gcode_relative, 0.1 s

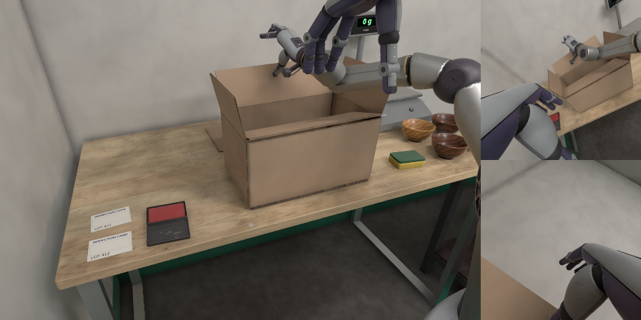R 799 -273 1236, 85 -20 -49, 48 -13 87, 106, tips 16 -11 136, 28 115 137, 5 116 138, -18 116 134. L 316 60 1330, 0 0 -100, -97 24 0, 106, tips 17 12 136, 28 -115 137, 6 -116 138, -18 -116 134. Camera 75 493 1462, 66 -56 -51, -67 -75 -4

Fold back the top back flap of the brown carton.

T1 G91 G1 X3.7 Y-1.9 Z-5.8 A0.1 B1.0 C-0.1 S105.6
